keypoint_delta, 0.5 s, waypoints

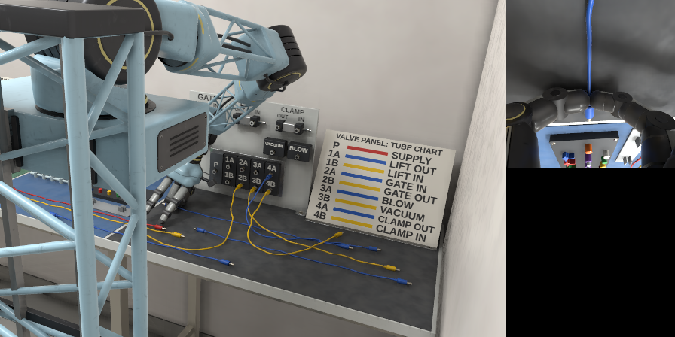R -209 673 1424, -28 96 3, -39 -9 -92, 0, tips 0 -13 158, 30 124 157, 0 8 161, -30 124 157. Camera 1528, 2 34 94, 100 -6 0

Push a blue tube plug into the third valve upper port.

R499465499501501503497500495t500508496i500487510m500487492r500487511
